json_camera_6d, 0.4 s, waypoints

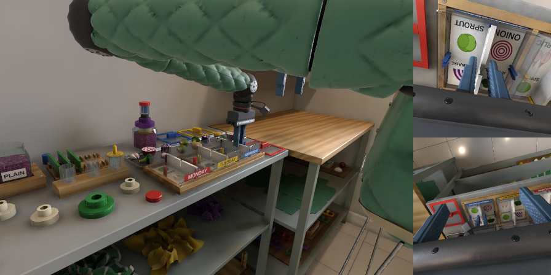R 236 -133 678, -6 96 29, -69 17 -71, 110. L 118 18 892, -6 96 28, -69 16 -71, 18. Base. Camera 1164, 6 -96 -29
{"right": {"position": [0.236, -0.133, 0.678], "rotation": [0.725, 0.239, -0.646, -0.686, 0.171, -0.707], "gripper": 0.110}, "left": {"position": [0.118, 0.018, 0.892], "rotation": [0.725, 0.239, -0.646, -0.686, 0.164, -0.709], "gripper": 0.018}, "base": [0.000, 0.000, 0.000]}

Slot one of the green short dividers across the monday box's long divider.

{"right": {"position": [0.236, -0.133, 0.678], "rotation": [0.725, 0.239, -0.646, -0.686, 0.170, -0.707], "gripper": 0.110}, "left": {"position": [0.062, -0.008, 0.859], "rotation": [0.725, 0.240, -0.646, -0.686, 0.165, -0.708], "gripper": 0.018}, "base": [0.000, 0.000, 0.000]}
